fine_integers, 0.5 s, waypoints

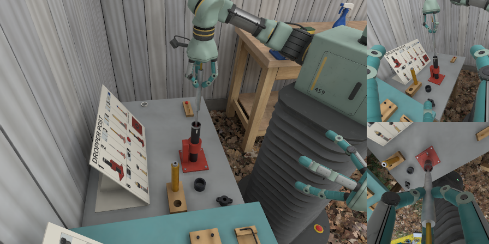R 455 -267 393, 0 0 -100, -100 -6 0, 12, tips 0 -13 146, 13 7 145, -13 7 145. L 437 131 385, 13 -99 -7, -91 -15 39, 142, tips 0 82 147, 71 -41 147, -71 -41 147. Base. Camera 885 240 799, -45 -61 -66, -82 57 3
45454,-26677,39256,-22811,21576,-1,1240,0,-1315,14564,1267,735,14499,-1278,747,14515,43734,13096,38538,15087,-8592,9758,14210,0,8201,14657,7109,-4103,14653,-7108,-4104,14653,0,0,0

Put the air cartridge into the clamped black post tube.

45447,-26838,28098,-22867,21613,120,0,0,-190,13989,-138,-31,13734,137,-27,13735,43741,13090,38535,15087,-8587,9755,14210,0,8202,14656,7111,-4104,14652,-7110,-4105,14652,-1,-3,-1
